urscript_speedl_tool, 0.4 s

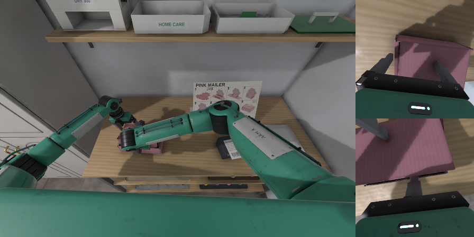R -185 679 334, 2 94 33, 100 0 -6, 0. L -285 679 454, 21 98 -2, 97 -21 -7, 110. Base. Head 2 52. Camera 778, 0 79 61, 100 0 0

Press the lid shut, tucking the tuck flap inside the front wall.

speedl(in_tool([-0.040, 0.011, -0.040, 0.03, 0.01, 0.02]), a=5) # right
rq_move(255) # right
speedl(in_tool([-0.002, -0.002, 0.011, 0.00, 0.00, 0.00]), a=5) # left
rq_move(1) # left
set_base([0.000, 0.000, 0.000])
set_head([0.00, 0.00])
